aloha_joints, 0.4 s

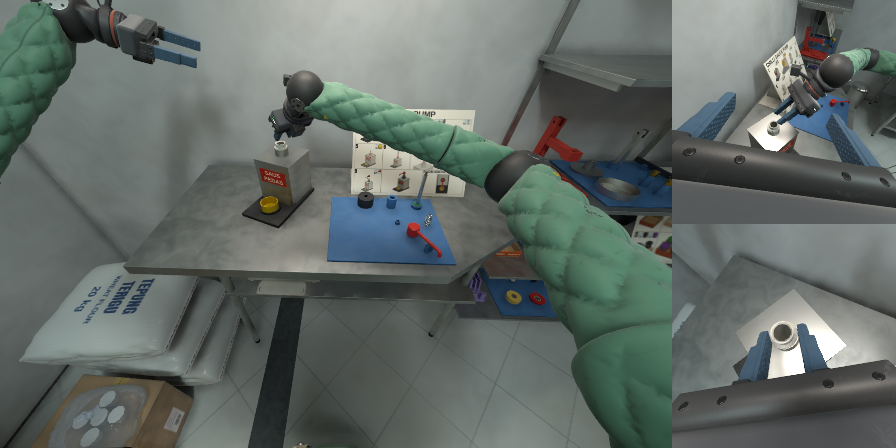R joints 83 17 -73 95 -123 68 38, 875 197 239, 54 46 -70, 65 -76 0, 32. L joints 68 60 -36 96 124 -67 136, 812 362 453, 33 -89 -32, -94 -31 -13, 110. Torso joints 635. Base. Camera 149 10 540, 74 2 -68, 4 -100 0
[1.192, 1.049, -0.628, 1.678, 2.162, -1.165, 2.371, 1.00, 1.444, 0.292, -1.279, 1.650, -2.151, 1.180, 0.655, 0.29, 0.635, 0.000, 0.000, 0.000]

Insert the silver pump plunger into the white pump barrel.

[1.190, 1.049, -0.628, 1.676, 2.163, -1.166, 2.369, 1.00, 1.417, 0.446, -1.278, 1.801, -2.195, 1.219, 0.756, 0.32, 0.636, 0.000, 0.000, 0.001]
